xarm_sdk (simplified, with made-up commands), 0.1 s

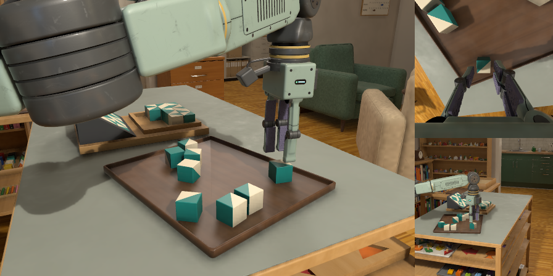R 810 -104 69, 0 1 -100, 18 98 1, 40. Base. Camera 472 -538 272, 38 86 -33, 91 -41 -2
arm.set_servo_cartesian([810.3, -104.1, 68.7, 179.7, -0.3, 169.8])
arm.set_gripper_position(284)
base.move(0.0, 0.0, 0.0)

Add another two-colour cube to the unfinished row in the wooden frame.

arm.set_servo_cartesian([810.2, -104.1, 65.4, 179.8, -0.3, 169.6])
base.move(-0.1, -0.1, 0.0)
